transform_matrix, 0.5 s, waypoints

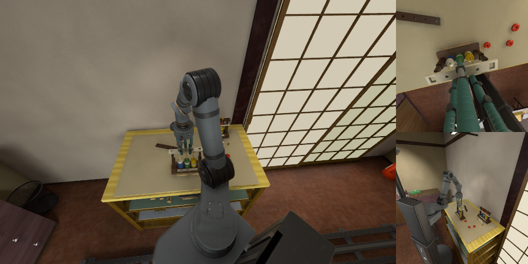R 440 -168 210, 0 0 -100, -9 -100 0, 40. Base. Camera 2 116 866, 54 -46 -70, -65 -76 0
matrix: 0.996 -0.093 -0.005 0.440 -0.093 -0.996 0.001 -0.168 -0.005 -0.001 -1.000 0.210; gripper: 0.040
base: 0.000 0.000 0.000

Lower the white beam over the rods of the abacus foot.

matrix: 0.996 -0.093 0.002 0.440 -0.093 -0.996 -0.004 -0.168 0.003 0.004 -1.000 0.193; gripper: 0.031
